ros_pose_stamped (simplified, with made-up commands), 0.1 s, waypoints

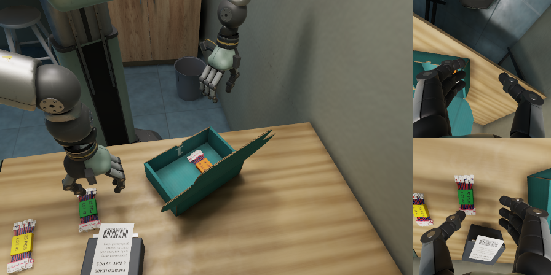R 483 -235 905, 0 -1 -100, 26 97 0, 61, tips 0 -40 145, 23 39 146, 0 38 146, -23 38 147. L 426 200 953, 13 -14 -98, 0 99 -14, 60, tips 0 40 145, 23 -38 146, 0 -38 147, -23 -38 146. Base. Camera 868 -277 1515, -44 45 -77, 63 77 9
right_pose: {position: {x: 0.4827, y: -0.2352, z: 0.9054}, orientation: {x: 0.132, y: 0.991, z: -0.003, w: 0.002}}
right_gripper: {position: 0.0607}
right_thumb: {thumb_x: 0.0000, thumb_y: -0.0400, thumb_z: 0.1449}
right_index: {index_x: 0.0230, index_y: 0.0387, index_z: 0.1465}
right_middle: {middle_x: 0.0000, middle_y: 0.0384, middle_z: 0.1464}
right_ring: {ring_x: -0.0230, ring_y: 0.0384, ring_z: 0.1466}
left_pose: {position: {x: 0.4256, y: 0.1998, z: 0.9527}, orientation: {x: -0.004, y: 0.995, z: -0.071, w: 0.067}}
left_gripper: {position: 0.0597}
left_thumb: {thumb_x: 0.0000, thumb_y: 0.0397, thumb_z: 0.1449}
left_index: {index_x: 0.0230, index_y: -0.0379, index_z: 0.1464}
left_middle: {middle_x: 0.0000, middle_y: -0.0377, middle_z: 0.1466}
left_ring: {ring_x: -0.0230, ring_y: -0.0383, ring_z: 0.1464}
base: {forward: 0.0000, left: 0.0000, turn_left: 0.000}

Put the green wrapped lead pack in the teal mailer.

right_pose: {position: {x: 0.4757, y: -0.2813, z: 0.8993}, orientation: {x: 0.146, y: 0.989, z: -0.003, w: 0.002}}
right_gripper: {position: 0.0615}
right_thumb: {thumb_x: 0.0000, thumb_y: -0.0404, thumb_z: 0.1449}
right_index: {index_x: 0.0230, index_y: 0.0391, index_z: 0.1465}
right_middle: {middle_x: 0.0000, middle_y: 0.0391, middle_z: 0.1464}
right_ring: {ring_x: -0.0230, ring_y: 0.0388, ring_z: 0.1467}
left_pose: {position: {x: 0.4257, y: 0.2003, z: 0.9528}, orientation: {x: -0.003, y: 0.996, z: -0.069, w: 0.065}}
left_gripper: {position: 0.0600}
left_thumb: {thumb_x: 0.0000, thumb_y: 0.0394, thumb_z: 0.1453}
left_index: {index_x: 0.0230, index_y: -0.0376, index_z: 0.1464}
left_middle: {middle_x: 0.0000, middle_y: -0.0381, middle_z: 0.1466}
left_ring: {ring_x: -0.0230, ring_y: -0.0380, ring_z: 0.1461}
base: {forward: 0.0000, left: -0.0001, turn_left: 0.000}
